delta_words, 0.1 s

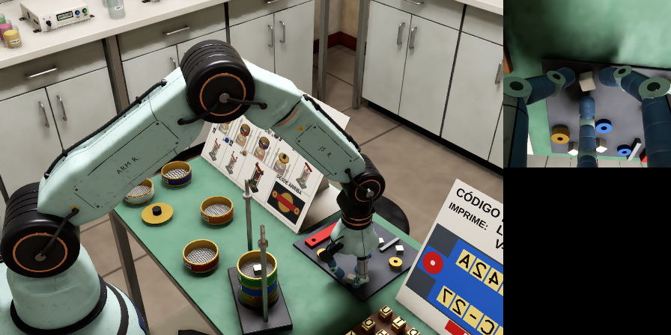R 177 890 821, 1 100 -1, -24 1 97, 29, tips 0 -23 147, 19 11 147, -20 11 147. Base. Camera 922, -2 59 81, 100 4 0

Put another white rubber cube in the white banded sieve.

R right 0 close 2t500502500i498499500m502499500 B500500500
